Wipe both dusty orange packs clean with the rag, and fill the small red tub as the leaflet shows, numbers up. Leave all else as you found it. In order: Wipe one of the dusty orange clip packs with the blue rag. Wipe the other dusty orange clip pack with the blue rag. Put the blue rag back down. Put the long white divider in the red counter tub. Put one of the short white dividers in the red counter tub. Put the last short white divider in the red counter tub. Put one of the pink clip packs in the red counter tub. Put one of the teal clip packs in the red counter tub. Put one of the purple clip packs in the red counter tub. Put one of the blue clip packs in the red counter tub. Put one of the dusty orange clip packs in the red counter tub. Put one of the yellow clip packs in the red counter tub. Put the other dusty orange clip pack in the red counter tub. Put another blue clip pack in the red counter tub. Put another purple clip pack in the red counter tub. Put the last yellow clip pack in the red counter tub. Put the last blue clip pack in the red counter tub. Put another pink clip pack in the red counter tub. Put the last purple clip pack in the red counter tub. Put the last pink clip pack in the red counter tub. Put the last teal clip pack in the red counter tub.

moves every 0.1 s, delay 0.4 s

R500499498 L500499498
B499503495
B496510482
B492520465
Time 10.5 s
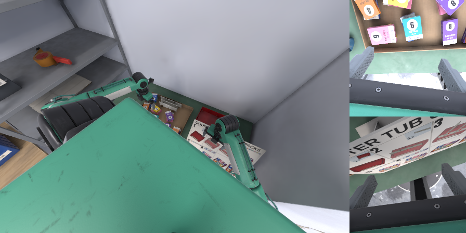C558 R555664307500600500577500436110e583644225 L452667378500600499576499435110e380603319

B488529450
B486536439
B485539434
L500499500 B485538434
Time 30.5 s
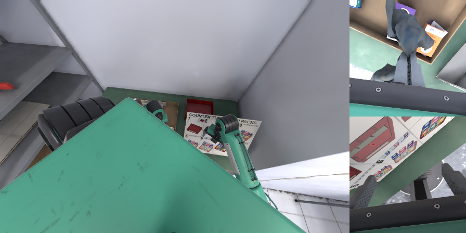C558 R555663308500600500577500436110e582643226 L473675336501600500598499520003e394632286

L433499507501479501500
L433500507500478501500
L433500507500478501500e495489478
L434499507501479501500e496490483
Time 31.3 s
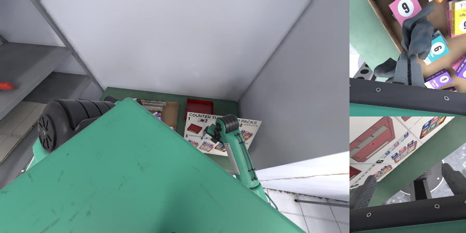C558 R555663308500600500577500436110e583643226 L418675343501600500568500573003e381617257

L438503507500480500500
L445509506501482501500
L461518504501487501500e500503509
L476526502500492501500
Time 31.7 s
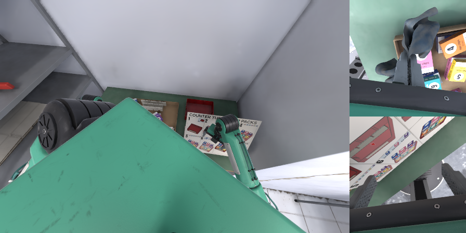C558 R555663308500600500577500436110e583643226 L390675346500600500542500591003e380615253

L489532501
L496533500
L499534499501500500500
L500534499
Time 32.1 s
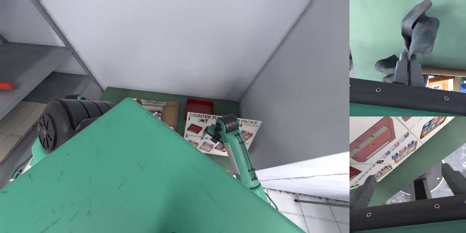C558 R556663308500600500577500436110e583643226 L367679349501600500518500598003e380615256

L500530499
L500524499500499500540
L500513499500499500540
L500504499501500501540
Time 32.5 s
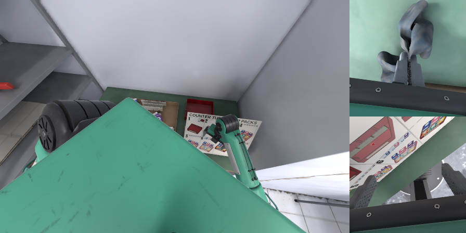C558 R556663308500600500577500436110e583643226 L364692349500600500515500599003e382619260

L500499498501500501523
L500499498500500500500
hold
hold
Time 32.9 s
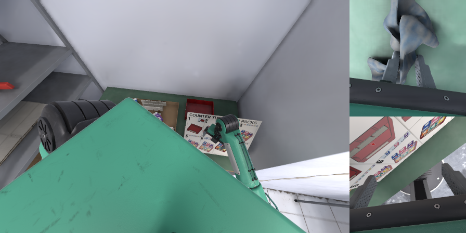C558 R556663308500600500577500436110e583643226 L364704349500600500515500599037e385623262

hold
hold
L501487499
L502474499500501500492
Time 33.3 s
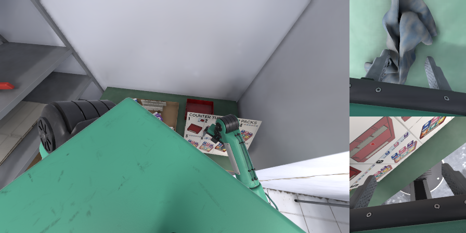C558 R555663308500600500577500436110e583643226 L364704349500600500515500599060e385623262

L505459501500506500500
L511450505500512500500
L521457513500523500500
L530472519499534500500e481480516
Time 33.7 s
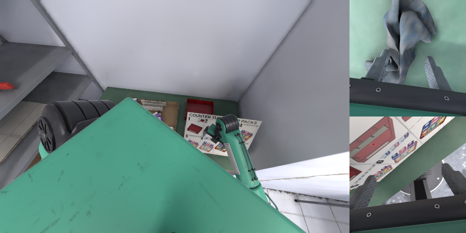C558 R555663308500600500577500436110e583643226 L365701349500600500515500599059e385623261

L534486523499539500500e482482524
L534494524499540500500
L534497523499540500500
L535497522500540500500
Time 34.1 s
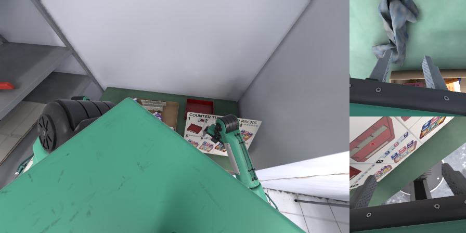C558 R556663308500600500577500436110e583643226 L370684354500600501539499592052e379616261

L534497521500539500500
L534497522500539499500
L534496523500540499500
L534497523500540500500
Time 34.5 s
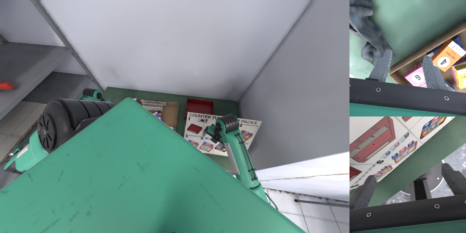C558 R555663308500600500577500436110e583643226 L385681364499600500584501555052e373609271

L534497522500539500500
L534497522499539500500
L534496522499540500500
L534496522500540500500
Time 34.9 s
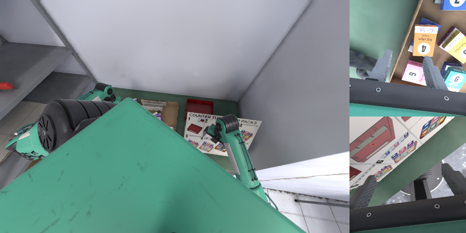C558 R555663308500600500577500436110e583643226 L399680374500600500600500499052e370604285

L534497522500540500500
L533497522500540500500
L532496522500539500500
L533496522500539499500
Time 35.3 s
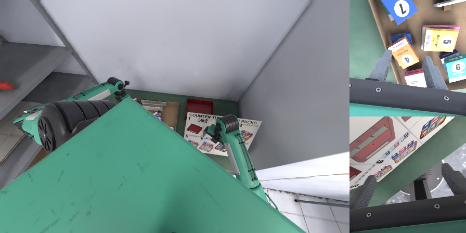C558 R555663308500600500577500436110e583643225 L413679384500600500583500445052e370599302

L532496521500539499500
L530496520500536500500e521507526
L524496516501529500500
L517498510500519500500
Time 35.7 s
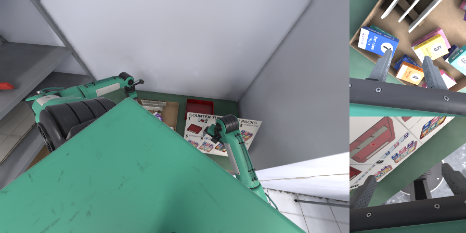C558 R555663307500600500577500436110e583643225 L426678394499600500539500408052e375593320

L508498504500510500500
hold
hold
L500499498
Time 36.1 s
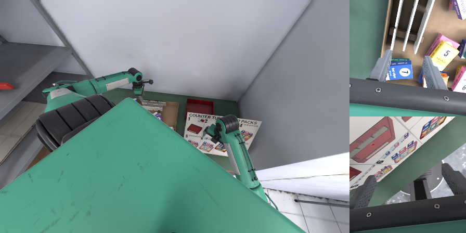C558 R555664307500600500577500436110e583644225 L438677402500600500493500400052e382594331

hold
hold
L507505502500500500466
L516511505
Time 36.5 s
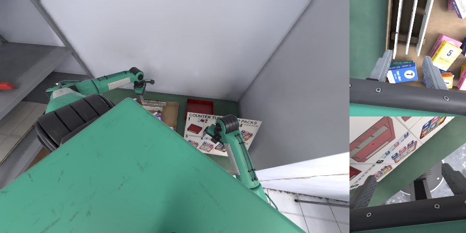C558 R555663307500600500577500436110e583644225 L439677403500600500487500401052e384595333

L527518508
L532523510501499500500
L528526509
L519526506
L509525502
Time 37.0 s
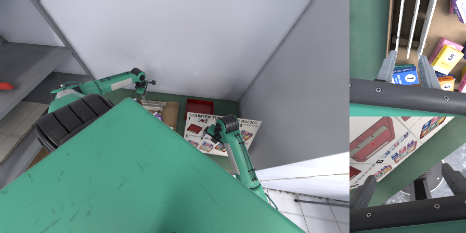C558 R555663307500600500577500436110e583644225 L442680405500600500487499401027e387599334

L503525499
L500524498
L499521499
L500512499
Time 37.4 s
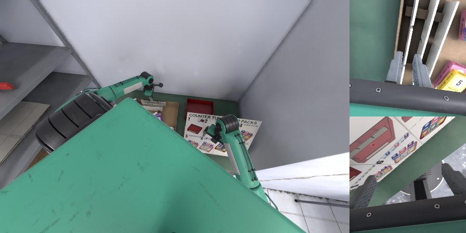C558 R555664307500600500577500436110e582643225 L453691408499600500488500401018e399610336

L500505498
L500500499
hold
L500498499
